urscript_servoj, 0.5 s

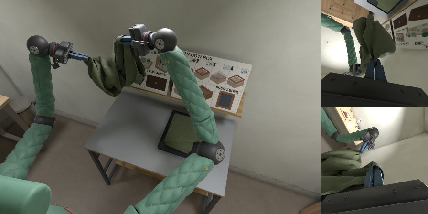R joints 90 33 -40 95 -65 66 -96, 752 -42 1629, 12 96 -26, 15 24 96, 2. L joints 65 23 -7 108 90 -92 -6, 737 156 1506, 29 -91 -31, 95 31 0, 5. Torso joints 727. Base. Camera 86 -432 2101, 61 20 -77, 31 -95 1
servoj([1.5761, 0.5714, -0.7026, 1.6520, -1.1384, 1.1571, -1.6766]) # right
rq_move(250) # right
servoj([1.1417, 0.4014, -0.1266, 1.8935, 1.5701, -1.6007, -0.1007]) # left
rq_move(243) # left
set_torso([0.727])
set_base([0.000, 0.000, 0.0000])

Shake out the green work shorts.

servoj([1.6777, 0.5188, -0.7453, 1.5851, -1.2173, 1.2583, -1.8360]) # right
rq_move(255) # right
servoj([1.0708, 0.4079, -0.0923, 1.9219, 1.5790, -1.5695, -0.1389]) # left
rq_move(245) # left
set_base([0.000, 0.000, -0.0003])
